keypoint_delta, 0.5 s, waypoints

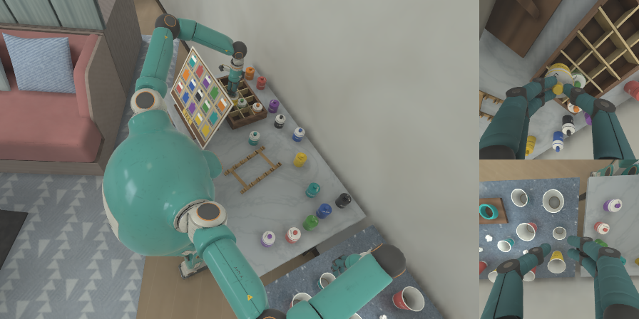R 386 861 139, -1 100 -1, -48 0 88, 25, tips 0 -21 145, 12 20 147, -12 20 147. L 65 1015 1015, -1 100 -3, 38 3 92, 8, tips 0 13 145, 12 -11 147, -12 -11 146. Base. Camera 1970, 8 85 52, 100 -9 0

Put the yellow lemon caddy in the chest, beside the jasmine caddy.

R500500500t500499499i500500500m500500500 L496521505496499494503500507t500490496i500508497m500508497 B500500500
